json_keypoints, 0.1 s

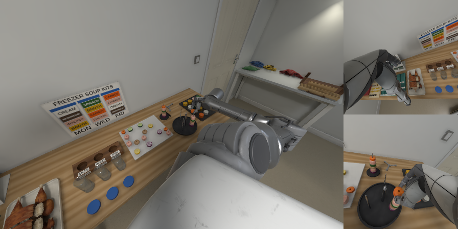R 293 -729 189, 22 19 -96, 67 -75 0, 16, tips 15 28 134, 17 72 135, 7 49 68, -11 47 61. L 473 117 636, 0 0 -100, -100 0 0, 104, tips 9 10 133, 25 -112 135, 6 -113 135, -11 -113 131. Base. Head -59 43. Camera 95 -74 764, 37 -63 -68, -86 -51 0
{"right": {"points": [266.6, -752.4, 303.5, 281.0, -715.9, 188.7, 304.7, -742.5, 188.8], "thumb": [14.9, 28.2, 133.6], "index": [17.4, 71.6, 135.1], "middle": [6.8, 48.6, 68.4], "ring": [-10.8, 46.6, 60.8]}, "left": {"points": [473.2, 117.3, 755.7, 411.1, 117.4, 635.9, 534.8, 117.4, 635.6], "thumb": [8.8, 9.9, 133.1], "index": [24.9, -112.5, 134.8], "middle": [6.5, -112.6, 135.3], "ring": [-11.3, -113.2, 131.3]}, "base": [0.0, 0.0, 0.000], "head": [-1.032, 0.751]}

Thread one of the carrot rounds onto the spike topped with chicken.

{"right": {"points": [260.9, -763.0, 299.2, 280.1, -732.6, 184.3, 294.0, -748.2, 184.4], "thumb": [15.0, 39.4, 131.7], "index": [18.6, 61.3, 132.3], "ring": [-10.8, 46.6, 60.7]}, "left": {"points": [473.4, 117.7, 755.6, 411.3, 117.7, 635.8, 535.0, 117.8, 635.5]}, "base": [-0.1, 0.1, 0.000]}
